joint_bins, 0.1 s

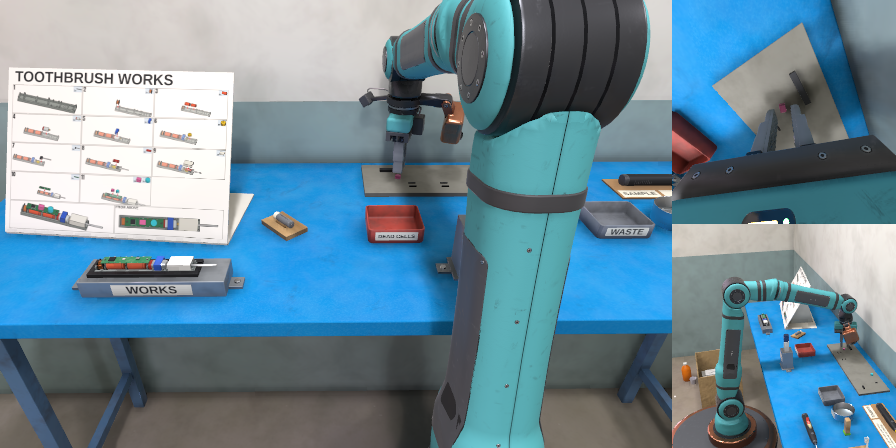R joints -4 3 104 0 73 110, 676 40 43, 0 0 -100, 96 -28 0, 21. Camera -250 168 460, 85 1 -53, 1 -100 0

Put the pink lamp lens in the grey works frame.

128 128 128 128 127 128 48
